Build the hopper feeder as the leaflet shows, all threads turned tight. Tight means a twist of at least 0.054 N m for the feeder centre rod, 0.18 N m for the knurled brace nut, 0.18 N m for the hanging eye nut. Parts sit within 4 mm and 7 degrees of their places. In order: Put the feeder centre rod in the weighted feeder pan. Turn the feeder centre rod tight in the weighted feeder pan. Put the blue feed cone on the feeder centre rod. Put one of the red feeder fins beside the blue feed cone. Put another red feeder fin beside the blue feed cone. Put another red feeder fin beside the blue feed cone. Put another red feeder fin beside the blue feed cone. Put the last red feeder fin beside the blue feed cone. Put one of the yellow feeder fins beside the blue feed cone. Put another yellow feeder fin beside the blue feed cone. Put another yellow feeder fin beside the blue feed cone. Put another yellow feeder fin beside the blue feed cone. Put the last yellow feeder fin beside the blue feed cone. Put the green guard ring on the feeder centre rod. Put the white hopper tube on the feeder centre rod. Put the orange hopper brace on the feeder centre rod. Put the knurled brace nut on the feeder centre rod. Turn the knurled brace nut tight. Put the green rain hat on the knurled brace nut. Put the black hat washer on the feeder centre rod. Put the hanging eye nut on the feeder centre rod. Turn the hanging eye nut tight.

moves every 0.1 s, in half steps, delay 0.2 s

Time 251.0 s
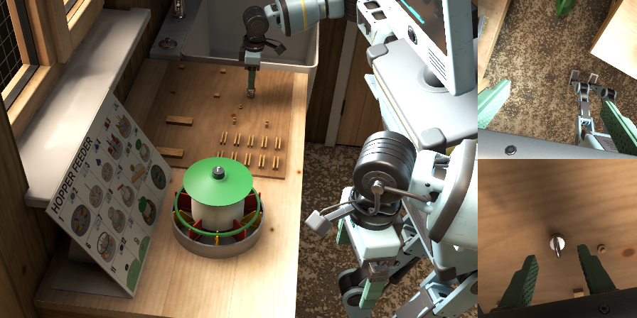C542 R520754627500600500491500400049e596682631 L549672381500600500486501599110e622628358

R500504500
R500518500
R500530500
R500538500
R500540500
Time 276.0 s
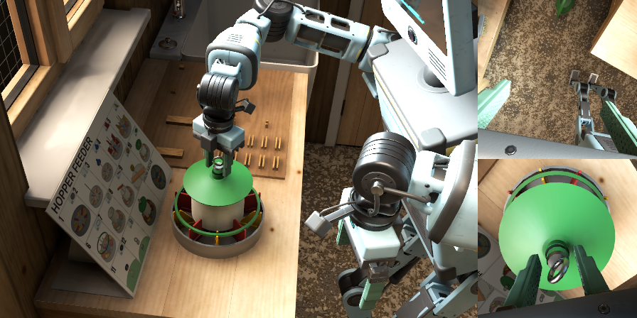C542 R496723491500600500586500448041e525661563 L549673381500600500486500599110e622628358

R500500500500386500500e498510499
R500500500499388502500
R500500500499386502500
R500502500500386500500e498508499
R500500500499388502500
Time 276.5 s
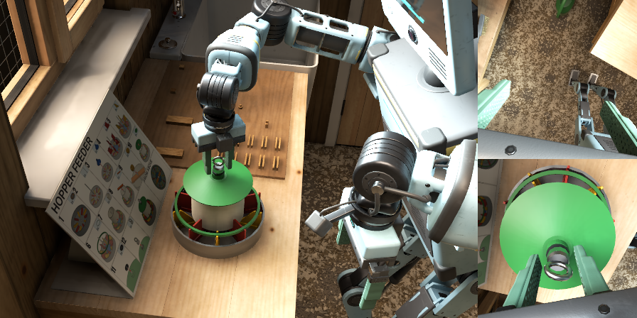C542 R496722491500600500587500549041e525664563 L549672381500600500486501599110e622628358

R500500500499388502500
R500500500501386503500e499506497
R500500500501386503500
R500500500500386500500
R500502500500390500460e498508499
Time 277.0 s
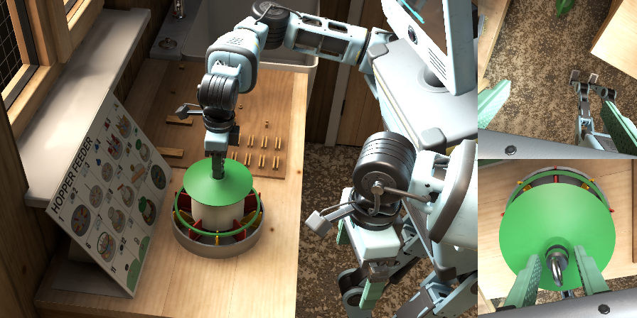C542 R496722491499600500500500600041e524667563 L549672381500600500486501599110e622628358

R500500500500426500500
R500498500500470500500
R499500502500494500500
R499500502500502500500
R499500502500538500500
